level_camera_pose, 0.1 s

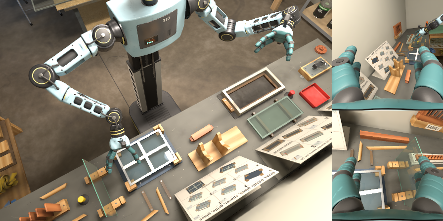R -193 959 190, 13 58 -80, -89 -29 -36, 112, tips 19 -66 131, 19 66 131, -19 66 131, -19 -66 131. L 447 716 613, -52 7 -85, -82 23 52, 112, tips 19 66 131, 19 -66 131, -19 -66 131, -19 66 131. Base. Camera 1210, 0 90 43, 100 0 0
R452740297513558420411471464112t500500500i500500500m500500500r500500500 L612679403448507415418523552112t500500500i500500500m500500500r500500500 B500500500

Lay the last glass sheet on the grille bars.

R451740297514558420411471464112 L611679403448507415418523552112 B494450498
